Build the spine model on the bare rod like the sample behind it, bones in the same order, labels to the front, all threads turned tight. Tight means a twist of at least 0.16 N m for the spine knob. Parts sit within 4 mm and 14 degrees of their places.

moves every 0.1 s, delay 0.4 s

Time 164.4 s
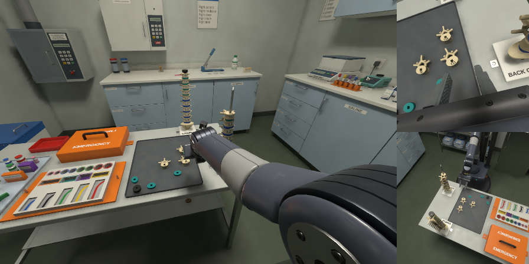C532 R493610374486576563598499522044e531533263 E488532

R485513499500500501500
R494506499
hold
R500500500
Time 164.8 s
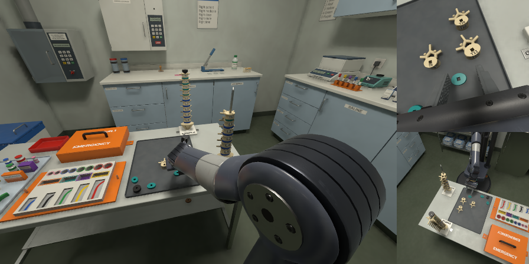C532 R476625373487577563598499521054e523534276 E488532

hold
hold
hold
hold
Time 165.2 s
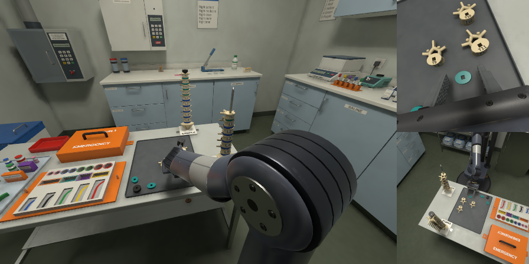C532 R475626373486577563598500522054e522534278 E488532

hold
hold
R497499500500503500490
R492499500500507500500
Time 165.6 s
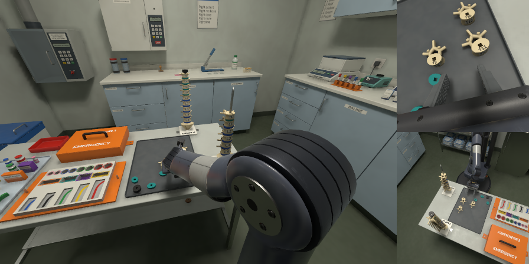C532 R475626373486577563598500522054e522534278 E488532

R486499500500510500500
R482499500500513500500
R484498500501512500500
R489498499501508500500
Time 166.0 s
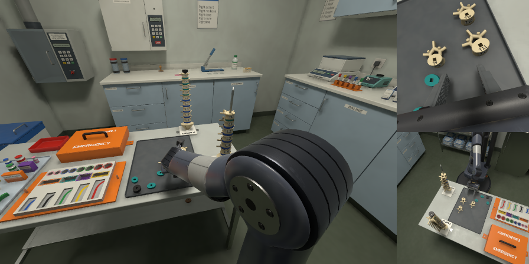C532 R473626373489577563599500517044e521534279 E488532

R495499499500504500500
hold
hold
hold
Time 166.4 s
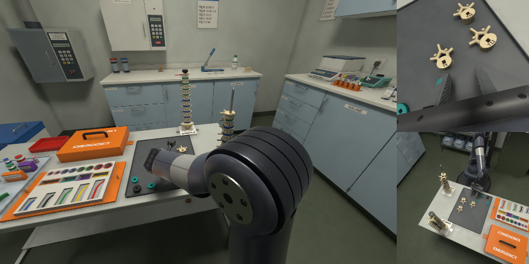C532 R466626373499576565600500501044e515535282 E488532

R496500500500502500500
R490500499500505500500
R483500499500508500500
R478500499500510500500
R480500499500508500500
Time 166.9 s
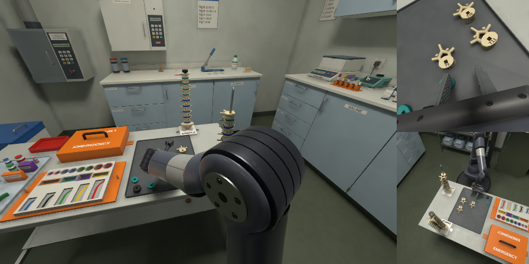C532 R466626373500577564600500500044e515536282 E488532

R487500499500506500500
R495500499
R499500500
hold
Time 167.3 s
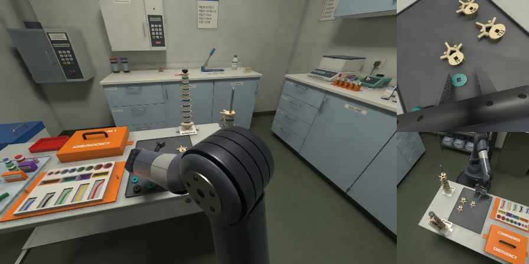C532 R458626372508577564599500488044e508538286 E488532

R501499500
hold
hold
hold
R501499500
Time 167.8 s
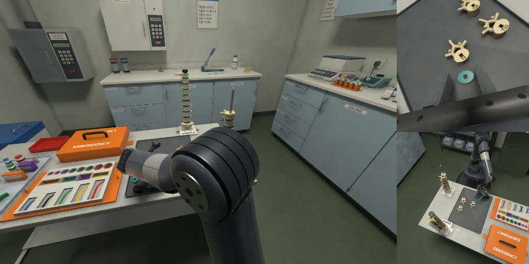C532 R455626372511577563599499484044e505539287 E488532

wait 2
R502503501
R502507502
R502512504
R501514504
R501512502
R501507500
hold
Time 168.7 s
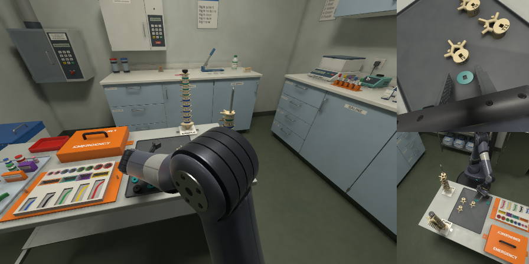C532 R456628373511577563599499484044e504539288 E488532

R500500500
R500500500500500501484
hold
hold
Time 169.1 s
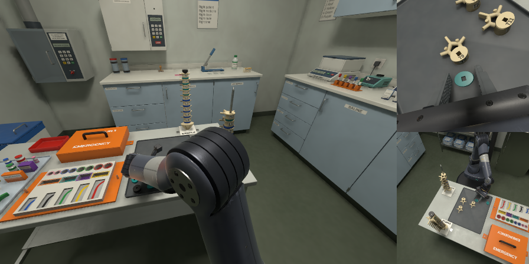C532 R456633374511577563599499484044e502541290 E488532

hold
R501498500
R501492500
R501483500500499500490
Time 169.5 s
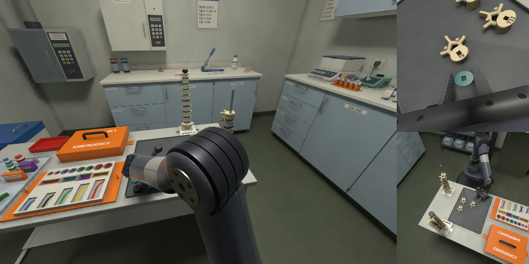C532 R456633374510577563599500484035e502541290 E488532

R503469500500498500500
R507458501500497500500
R513451502500495500500
R519451504500495500500
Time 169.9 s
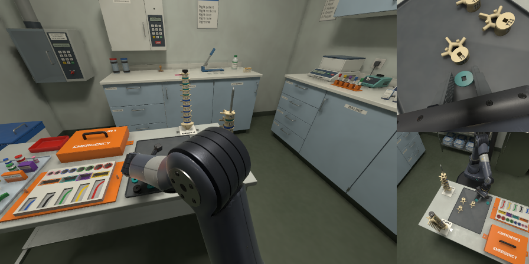C532 R456631374510577563599500484034e503540290 E488532

R525453506500495500500
R529456506500495500500
R531456506500495500500
R532456507500495500500
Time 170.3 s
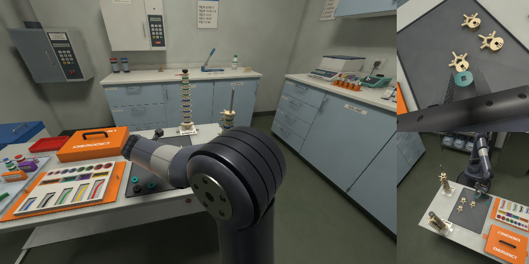C532 R459613375506577564600500490034e511537284 E488532

R532457507500495500500
R531458507500495500500
R531457507500495500500
R532457507500495500500
